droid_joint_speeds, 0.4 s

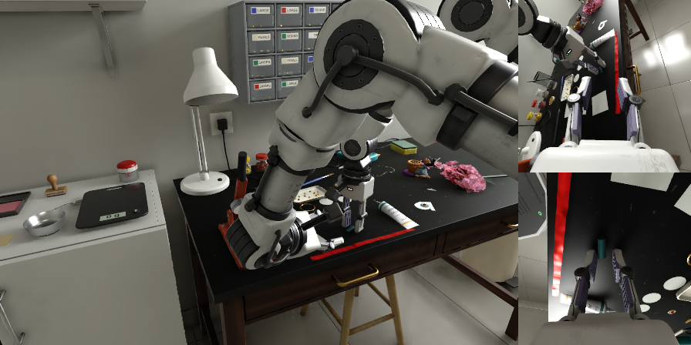R joints 129 -9 101 8 -28 -81, 556 -201 17, 0 -3 -100, 98 -17 0, 24. L joints 120 -10 94 82 -77 159, 537 -18 103, -17 -92 -35, -63 37 -68, 40. Torso joints 530. Camera 310 498 467, 57 -73 -39, -80 -60 -4

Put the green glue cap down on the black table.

[0.17, 0.00, 0.03, 0.01, -0.15, -0.01, 0.75, 0.00, 0.00, 0.00, 0.00, 0.00, 0.00, 0.58, 0.000]
